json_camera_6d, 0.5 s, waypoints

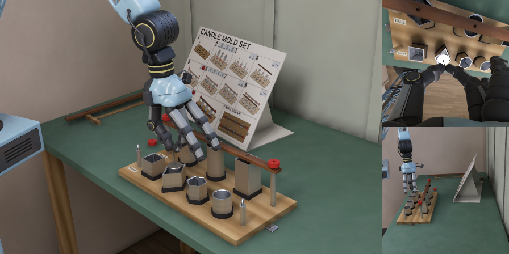R -44 39 1276, 13 92 37, 78 14 -62, 0, tips 0 -13 176, 30 107 170, 0 9 179, -30 106 171. Base. Camera 719, -5 -90 -43
{"arm": {"position": [-0.044, 0.039, 1.276], "rotation": [0.617, -0.367, 0.696, 0.776, 0.138, -0.615], "gripper": 0.000, "thumb": [0.000, -0.013, 0.176], "index": [0.030, 0.107, 0.170], "middle": [0.000, 0.009, 0.179], "ring": [-0.030, 0.106, 0.171]}, "base": [0.000, 0.000, 0.000]}

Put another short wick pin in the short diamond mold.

{"arm": {"position": [-0.042, 0.082, 1.295], "rotation": [0.616, -0.370, 0.695, 0.776, 0.136, -0.616], "gripper": 0.000, "thumb": [0.000, -0.008, 0.174], "index": [0.030, 0.107, 0.170], "middle": [0.000, 0.001, 0.176], "ring": [-0.030, 0.106, 0.171]}, "base": [0.000, 0.000, 0.000]}
